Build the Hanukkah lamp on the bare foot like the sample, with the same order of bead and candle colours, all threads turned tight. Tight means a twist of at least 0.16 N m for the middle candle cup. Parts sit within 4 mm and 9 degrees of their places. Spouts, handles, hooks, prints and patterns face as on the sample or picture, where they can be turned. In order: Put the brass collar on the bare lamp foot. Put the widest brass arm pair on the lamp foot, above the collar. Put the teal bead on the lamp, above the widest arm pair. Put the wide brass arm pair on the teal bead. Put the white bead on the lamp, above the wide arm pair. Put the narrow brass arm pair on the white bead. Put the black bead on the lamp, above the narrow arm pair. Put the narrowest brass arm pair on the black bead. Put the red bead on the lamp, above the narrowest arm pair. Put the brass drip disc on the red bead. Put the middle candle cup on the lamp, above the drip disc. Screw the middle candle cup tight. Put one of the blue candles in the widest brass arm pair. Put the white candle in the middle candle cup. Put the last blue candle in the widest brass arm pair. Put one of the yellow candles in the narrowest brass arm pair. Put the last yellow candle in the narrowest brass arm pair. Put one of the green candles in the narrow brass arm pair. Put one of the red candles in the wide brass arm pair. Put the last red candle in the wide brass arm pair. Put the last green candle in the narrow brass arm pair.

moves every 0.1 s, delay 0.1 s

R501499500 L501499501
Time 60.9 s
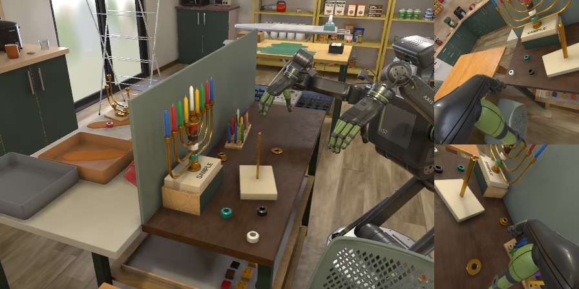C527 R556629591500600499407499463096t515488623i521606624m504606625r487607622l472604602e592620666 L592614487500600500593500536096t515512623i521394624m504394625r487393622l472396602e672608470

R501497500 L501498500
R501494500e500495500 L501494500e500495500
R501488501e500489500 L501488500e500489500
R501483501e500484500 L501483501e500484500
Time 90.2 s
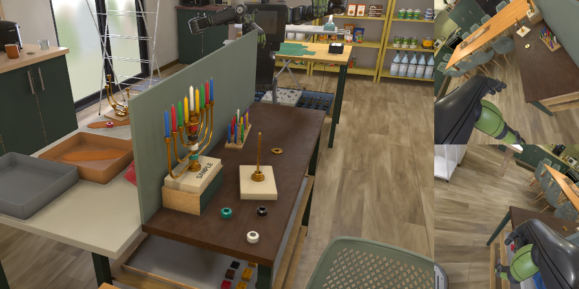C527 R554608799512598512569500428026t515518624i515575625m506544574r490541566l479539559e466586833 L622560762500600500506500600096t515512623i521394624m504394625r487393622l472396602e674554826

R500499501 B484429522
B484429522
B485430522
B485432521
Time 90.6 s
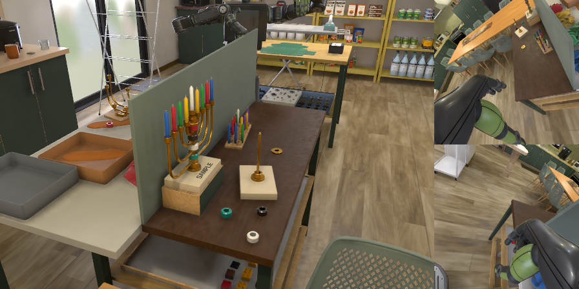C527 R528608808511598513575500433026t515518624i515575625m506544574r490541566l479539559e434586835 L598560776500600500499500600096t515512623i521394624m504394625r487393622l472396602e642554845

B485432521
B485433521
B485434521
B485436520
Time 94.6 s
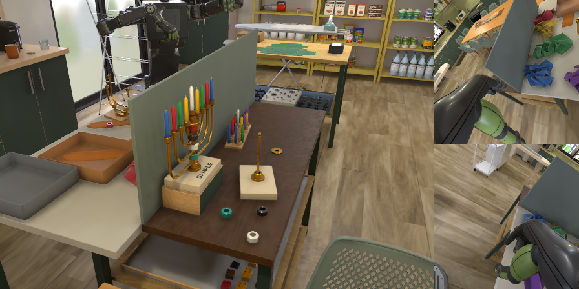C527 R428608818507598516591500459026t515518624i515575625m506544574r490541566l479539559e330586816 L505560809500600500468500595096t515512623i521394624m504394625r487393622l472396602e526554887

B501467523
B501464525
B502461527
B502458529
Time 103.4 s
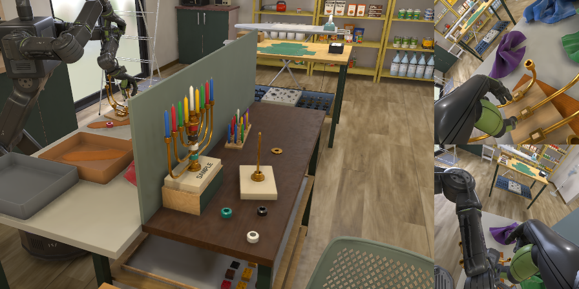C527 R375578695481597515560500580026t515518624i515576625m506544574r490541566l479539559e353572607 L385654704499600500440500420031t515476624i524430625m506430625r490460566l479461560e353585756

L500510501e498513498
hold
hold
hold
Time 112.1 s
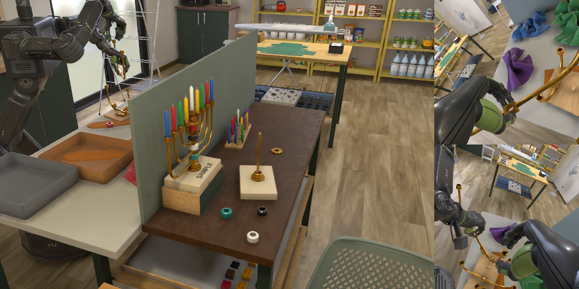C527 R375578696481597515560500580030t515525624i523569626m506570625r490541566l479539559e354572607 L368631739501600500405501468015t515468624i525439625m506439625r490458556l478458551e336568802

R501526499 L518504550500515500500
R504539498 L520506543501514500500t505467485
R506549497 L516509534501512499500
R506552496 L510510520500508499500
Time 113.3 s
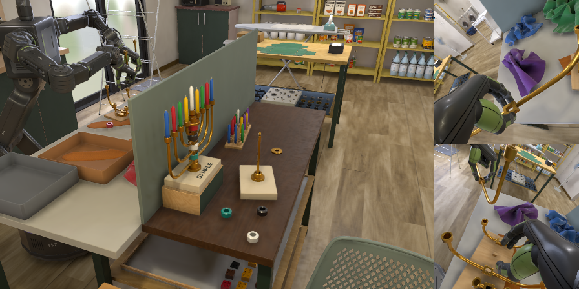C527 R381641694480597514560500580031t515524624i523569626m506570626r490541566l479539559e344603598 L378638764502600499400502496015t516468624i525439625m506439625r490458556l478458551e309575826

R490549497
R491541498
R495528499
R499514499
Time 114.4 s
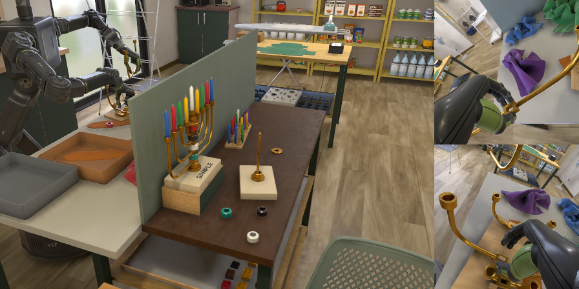C527 R378660693481597514560500580031t515524624i523569626m506570626r490541566l479539559e340611598 L378638764502600499400502496015t516468624i525439625m506439625r490458556l478458551e309575826

hold
hold
R499507500
R500515500500501500500
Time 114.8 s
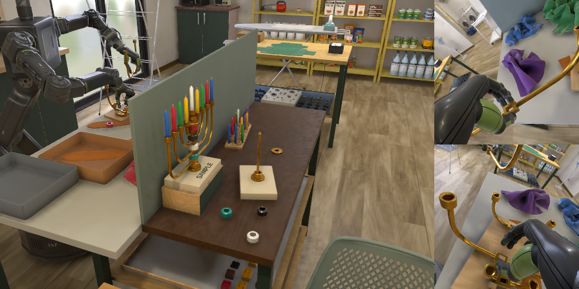C527 R378661693481597515560500580031t515524624i523569626m506570626r490541566l479539559e339611598 L378638764502600499400502496015t516468624i525439625m506439625r490458556l478458551e309575825

R499518499
R499515499
R499508499
hold
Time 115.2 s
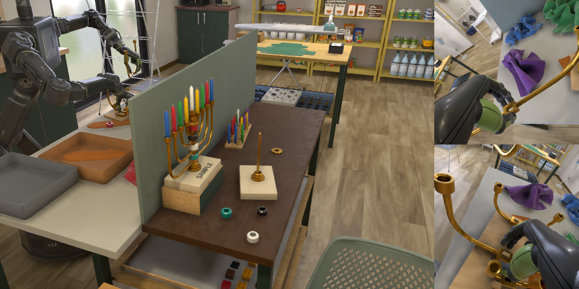C527 R378668693481597515561500579030t515524624i523569626m506570625r490541566l479539559e339614599 L378638764502600499400502496015t516468624i525439625m506439625r490458556l478458551e309575825

hold
Rt500505500i500493500m500495500
R500500499
Ri500493499m500494499
Rt500504500i500493499m500494499
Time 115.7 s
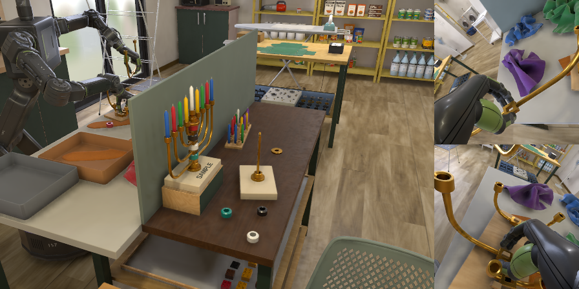C527 R379668693481597515561500579022t515528624i523563626m506567626r490541566l479539559e339614599 L378638764502600499400502496015t516468624i525439625m506439625r490458556l478458551e309575825

Rt500499500m500495500
Ri500499500m500496500
Ri500501500m500496501
R498500499m500495500
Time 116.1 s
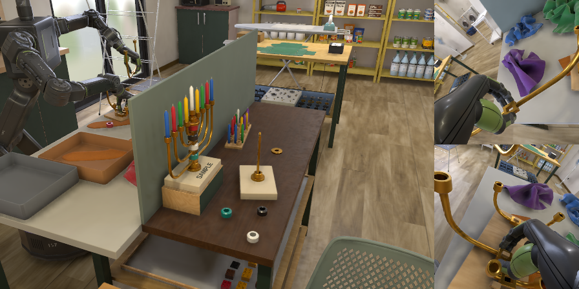C527 R379668693481597515561500579019t515527625i524561626m506562625r490541566l479539559e339614599 L378638764502600499400502496015t516468624i525439625m506439625r490458556l478458551e309575825

Rt500502500i500498500m500497500
Rt501515497i499492498m499494497r500500499l500500499
Rt502527491i498486495m499488494r500500497l501500497
Rt504535485i497482492m499484491
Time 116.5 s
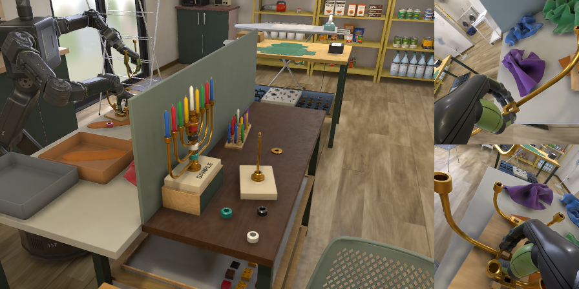C527 R379668693481597515561500579016t515529624i524560626m506560625r490541565l479539558e338614599 L378638764502600499400502496015t516468624i525439625m506439625r490458556l478458551e309575825

Rm499484491r500500497l501501497
Rt504534485i496482492m499483491r500500497
Rl500500498
Rr500500497l500500498
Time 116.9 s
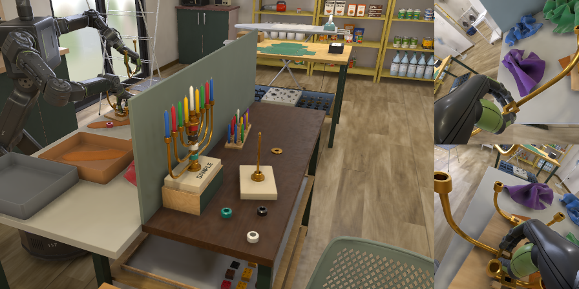C527 R378668693481597515561500579014t515530624i523559625m507560625r490541561l479540554e338614599 L378638764502600499400502496015t516468624i525439625m506439625r490458556l478458551e309575825

hold
Ri497481492r500501497l500501498
hold
R499499499
R499493499r500501498l500501499
R499485499
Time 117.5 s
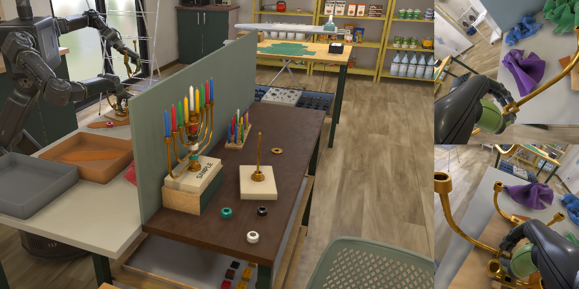C527 R378668692481597514561500579014t515530624i523559625m507560625r490541557l479541552e338614599 L378638764502600499400502496015t516468624i525439625m506439625r490458556l478458551e309575825

R499479500 L498498499
R499476500500502500500t503527490i498485495m499486494r499501499l500501499
R500470500500507500500t503524491i498486495m499488495
R500465500500511500500t503528489i497485494m498486493
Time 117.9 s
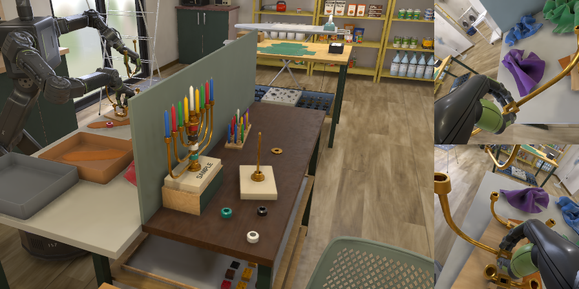C527 R378657692481597515564500576015t515530624i524559626m507560626r490543556l478542551e340610597 L377638764502600499400502496015t516468624i525439625m506439625r490458556l478458551e309575825

R498461498500513500500t504531487i496483493m498484492
R495458494500515500500t505534485i497481492m498482491
R492459488500516499500 L499498499
R489462484500515500500
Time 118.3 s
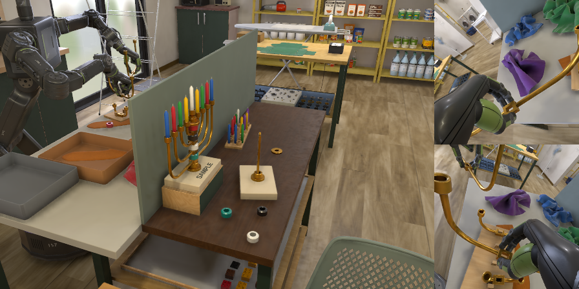C527 R377640690486597519579500561014t515530624i526559625m504560625r490543556l478542551e339604594 L377638764502600499400502496015t516468624i525439625m506439625r490458556l478458551e309575825

R489468484501513500500t505534485
R491473486500511500500t501528487i496490495m503479488
R493481490500508500500t497524489i495488495 Li496519493
R495486493500505500500
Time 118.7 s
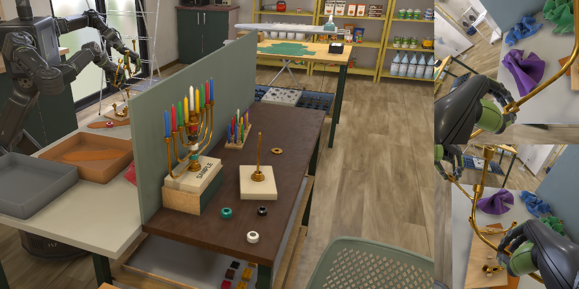C527 R373629685489597522588499547004t520538622i525554624m499559625r490543556l478542551e337599589 L377637763502600499400502496014t517468624i524438625m506439625r490458556l478458551e309575825

R496492496t496524489i496488494m506480489
hold
Rt495523489m505479489
hold
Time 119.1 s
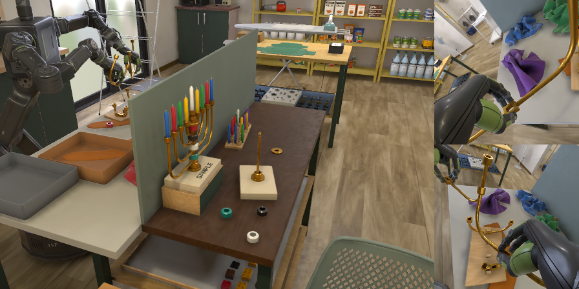C527 R372627684489597522589500545004t520538622i524554624m500560625r490543556l478542551e337598589 L377638764502600499400502496014t518468624i524438626m506440625r490458556l478458551e309575825

Rt493523489m503482491 Lt501468485m499514493
Rt493525488m499483491
R504499495501501499500i497490495
R513499487503501498500m500477488
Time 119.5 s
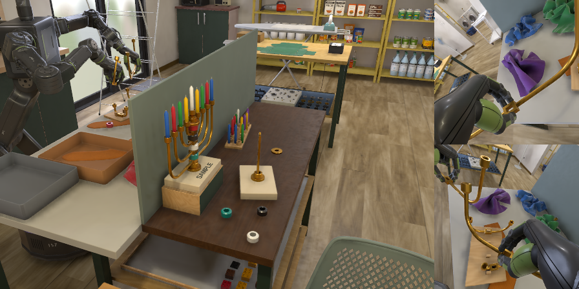C527 R373627683490597522589499545007t513536622i524552623m505564627r490543556l478542551e336598588 L377638764502600499400502496014t516468624i524439626m506439625r490458556l478458551e309575825

R522505479507501496500t500525489m500474486
R529516473510502494500t503524490i498495498m500472485
R530527471512502492500
R528535472513502491500t504525489i500500501
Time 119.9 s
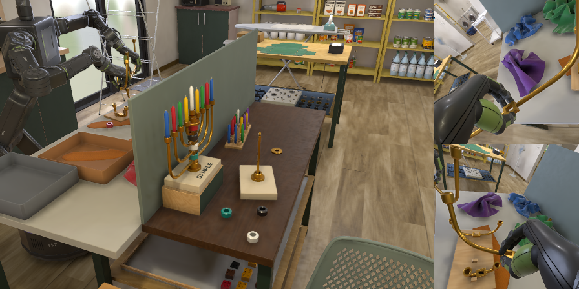C527 R385634673498594535590486542005t511536623i521546621m506565627r490543556l478542551e325599580 L377637763502600499400502496014t516468624i524439626m506439625r490458556l478458551e309575825

R525539475513503490500
R524541476513503490500t504527488i500503501
R520536480511502492500
R514527485508502494500t503526489m499474486
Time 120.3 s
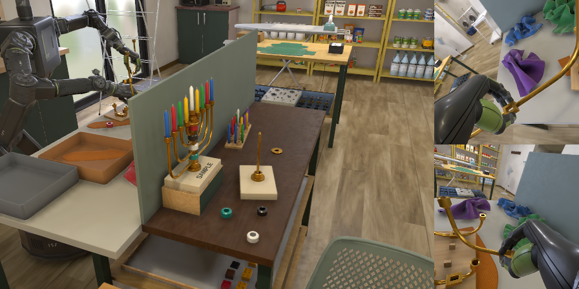C527 R396651663511585551588467535005t512535623i521547621m506564627r490543556l478542551e317603577 L377637763502600499400502496014t516468624i524439626m506439625r490458556l478458551e309575825

R510519491506501496500m498473485
R508518493506501497500
R508518492505501496500
R506523492503501497500t503527488i501503502m497475486
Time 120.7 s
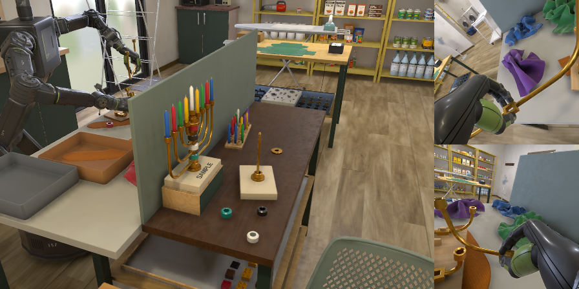C527 R401660660517580558586460530006t512535623i521547621m509564627r490543556l478542551e321601578 L377637763502600499400502496014t516468624i524439626m506439625r490458556l478458551e309575825

R505524494502501498500e512502508
R501523498t504526488i501504502m497474485
R498516500
R498507501t503525489
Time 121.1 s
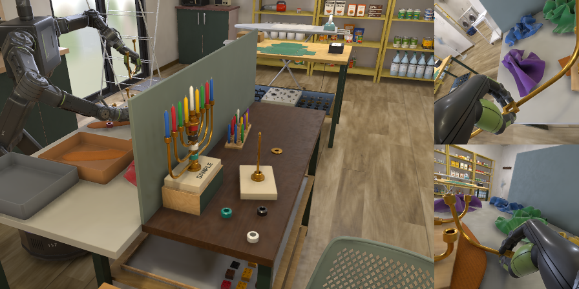C527 R402669658519578559586458529006t514535623i522550622m505563626r490543556l478542551e325603581 L378638763502600499400502496014t516468624i524439626m506439625r490458556l478458551e309575825

Rt501526488i500500501m500474484
hold
hold
R500500499501501504500i500501500m499475485
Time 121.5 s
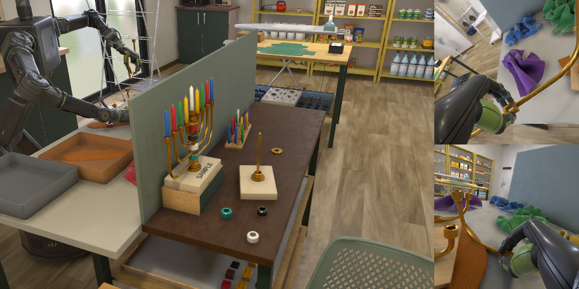C527 R402670659519578560586457528006t515535623i522549623m506562626r490543556l478542551e325603581 L377637763502600499400502496014t516468624i524439626m506439625r490458556l478458551e309575825

R500500499503502508500i500502501m499476487
R501500499504503510500t500526489i500503501m499478488
R501501500504502510500
R500502500502501507500
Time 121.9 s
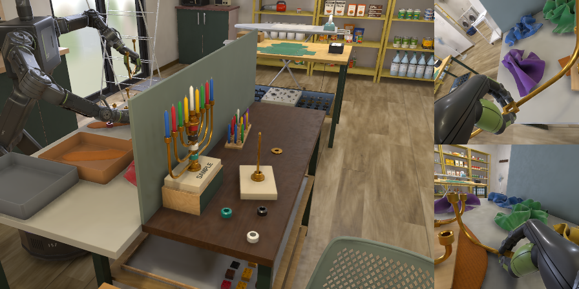C527 R403670658512577563591466524006t514535623i522549622m506563626r490543556l478542551e327600582 L377638763502600499400502496014t516468624i524439626m506439625r490458556l478458551e309575825

R499502499t501525489i500503501m499475486
R498502499
Ri500502501m499473484 Lt502468485
Rt500526488i500501501m500473483
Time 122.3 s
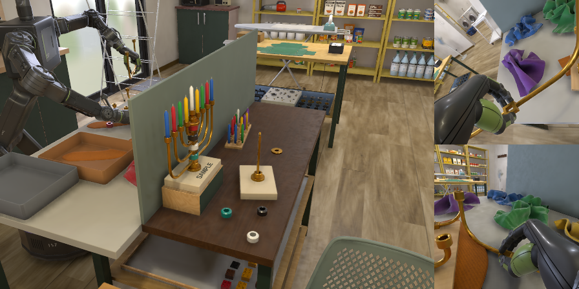C527 R403670658509576564593470523006t515536623i522550622m504563626r490543556l478542551e330598583 L377637763502600499400502496014t516468624i524439626m506439625r490458556l478458551e309575825

Rt500529487i500499501m500471483
R499502500500500500500t500522491m499478489
R499501500t500508498i500501500m500492497
R498499500499500500500t500499500i500502500m499501500
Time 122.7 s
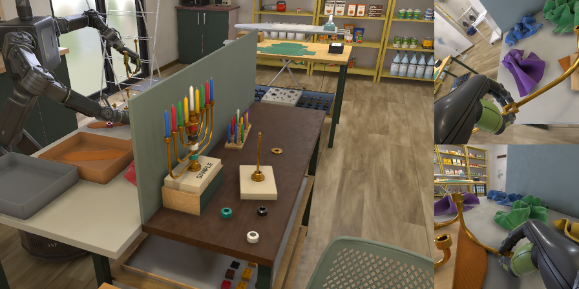C527 R403670658509576565593470522006t515535623i523549623m508563626r490543556l478542551e330598583 L377637763502600499400502496014t514468624i524439626m506439625r490458556l478458551e309575825

R498498500t500498500i500505500m498503500
R499496501498501500500t500496499i500506500m499504499
R500496501496502501500t500489500i501517502m500509499r500498504l500498503
R499497501494502501500i501515502m500506499r500499504l501497505
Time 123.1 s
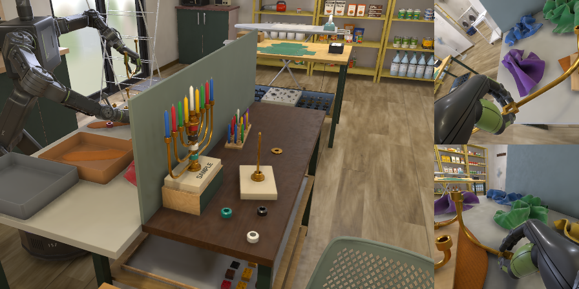C527 R403670658509578562593472522020t515529623i523558623m506570626r490542557l478542551e328599582 L378638763502600499400502496014t514468624i524439626m506439625r490458556l478458551e309575825

R498497502493502502500t500494501i501511502m500502500r500498507l501497505
R498498501492503502500i500505501m500498500l501499504
R499498501491503502500r500500503l501500504
R501498501490504502500r500500502
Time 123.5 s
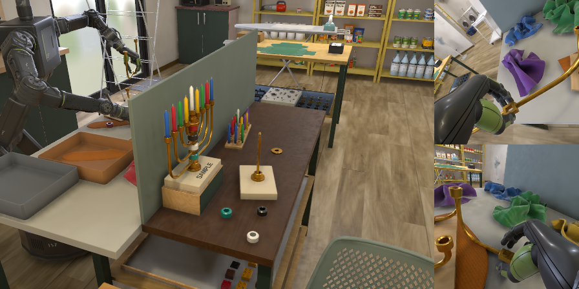C527 R402670658508585552595478522033t515523624i523570625m506571626r490540563l479539558e321609581 L377637763502600499400502496014t514468624i524439626m506439625r490458556l478458551e309575825

R502497502488505502500r500500502
R501498501487505503500r500500502l500500501
R501497502486505504500
R501497502485506504500r500500501
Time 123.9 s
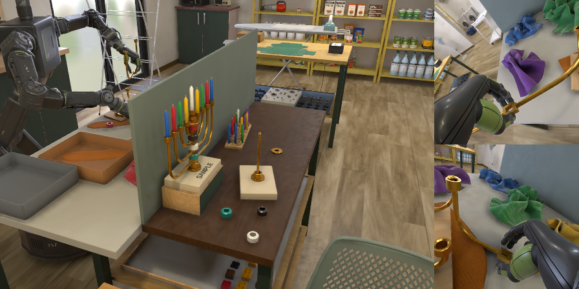C527 R403670658507593537597485518033t515523624i523570625m506571626r490541565l479539559e322612583 L377638763502600499400502496014t514468624i524439626m506439625r490458556l478458551e309575825

R501498503484506504500
R501499502484506504500
R500499501485505504500e519500515
R500500501486505504500
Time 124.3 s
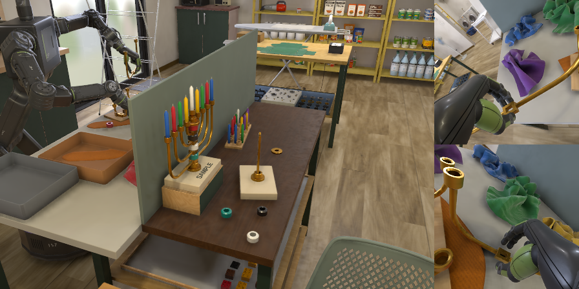C527 R404670658503599514599495512033t515523624i523570625m506571626r490540566l479539560e328614589 L377638763502600499400502496014t514468624i524439626m506439625r490458556l478458551e309575825

R500501501489504502500
R500503501493502501500
R499502500496501501500
Lt505468486i497519492m500516492
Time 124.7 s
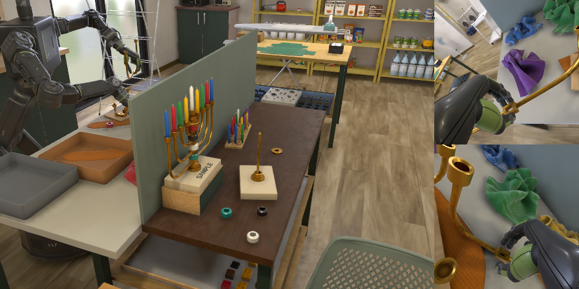C527 R404671658500600500600500507033t515523624i523570625m506571626r490540566l479539560e334614594 L377638764502600499400502496014t514468624i524439626m506439625r490458556l478458551e309575825

R499499499
hold
Rt500501500i500499500m500498500 Lm498515493
R499500500500498500500t500505500i500495500m500494500
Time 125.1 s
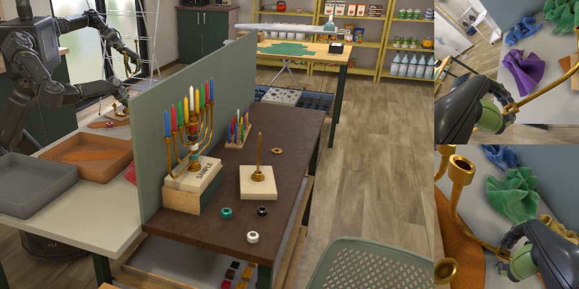C527 R404671658500600500600500507032t515523624i523570625m506570626r490540566l479539560e334614594 L377637763502600499400502496014t515469624i524439625m507439625r490458556l478458551e309575825

R499500501501494500500
R499500501501494500500t500504500i500495500m500494500
Rt500504500i500495500m500494500
Rt500504500i500495500m500494500
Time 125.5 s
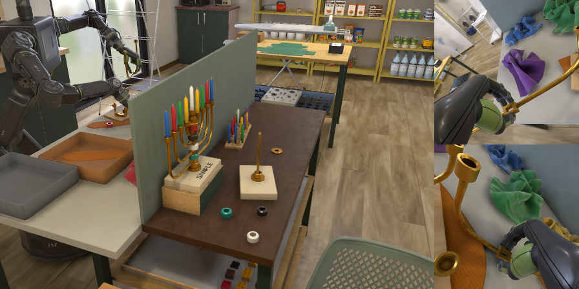C527 R404671659500600500599500514020t515528624i523563625m506563626r490540566l479539560e333614594 L377638763502600499400502496014t515469624i524439625m506439625r490458556l478458551e309575825

Rt500501500i500495500m500499499
Ri500499500m500498499
Rt501516495i499494497m500492496r500500498l500500499
Rt503529489i498488495m499486494r500500497l501500497
Rt504535485i498484494m499483492r500500497
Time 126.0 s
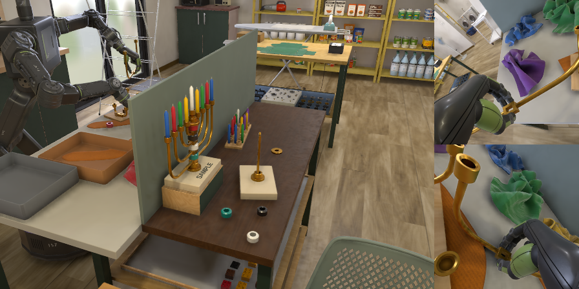C527 R404671659500600500599500514017t515529624i524561625m506561625r490540566l478539559e333614594 L377638764502600499400502496014t515469624i524439625m506439625r490458556l478458551e309575825

Rr500500497l501501497
Ri497484494r500500497
Rr500500497l500500498
Rr500500497l500500498 Lt506468485
